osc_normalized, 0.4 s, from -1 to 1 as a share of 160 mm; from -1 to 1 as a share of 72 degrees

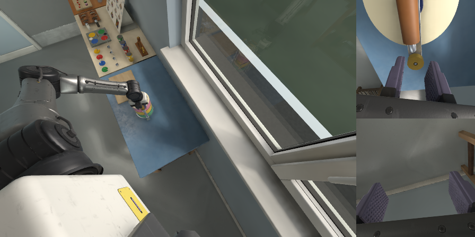R -288 -111 166, 0 0 -100, 42 91 0, 94. L 304 472 223, 0 0 -100, 84 -55 0, 33. Base. Head 46 69. Camera 199 40 1001, 25 26 -93, 72 -69 0

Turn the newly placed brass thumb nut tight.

[0.000, 0.000, 0.000, 0.000, 0.000, 0.000, -1.00, -0.003, -0.002, -0.104, 0.000, 0.000, 0.307, 0.29, 0.000, 0.000, 0.000, 0.000, 0.000]
